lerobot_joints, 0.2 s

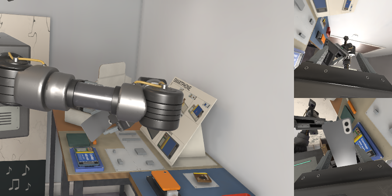R joints 87 44 -91 115 -41 33 134, 408 -77 958, -36 76 -54, 47 -35 -81, 73. L joints 50 46 -75 138 4 -25 -32, 439 23 1014, 46 -89 0, -1 0 100, 90. Torso joints 664. Camera -146 -1227 1366, 52 82 -23, 85 -52 9
{"right_j1.pos": 86.8, "right_j2.pos": 43.9, "right_j3.pos": -90.8, "right_j4.pos": 115.2, "right_j5.pos": -41.3, "right_j6.pos": 33.4, "right_j7.pos": 133.7, "right_grip.pos": 66, "left_j1.pos": 50.0, "left_j2.pos": 46.2, "left_j3.pos": -74.9, "left_j4.pos": 138.3, "left_j5.pos": 3.6, "left_j6.pos": -24.6, "left_j7.pos": -32.3, "left_grip.pos": 82, "t1.pos": 664.0}

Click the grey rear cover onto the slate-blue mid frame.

{"right_j1.pos": 93.4, "right_j2.pos": 36.8, "right_j3.pos": -96.0, "right_j4.pos": 116.9, "right_j5.pos": -47.9, "right_j6.pos": 27.2, "right_j7.pos": 129.3, "right_grip.pos": 62, "left_j1.pos": 49.6, "left_j2.pos": 46.2, "left_j3.pos": -74.9, "left_j4.pos": 138.1, "left_j5.pos": 3.8, "left_j6.pos": -24.4, "left_j7.pos": -32.7, "left_grip.pos": 82, "t1.pos": 666.6}
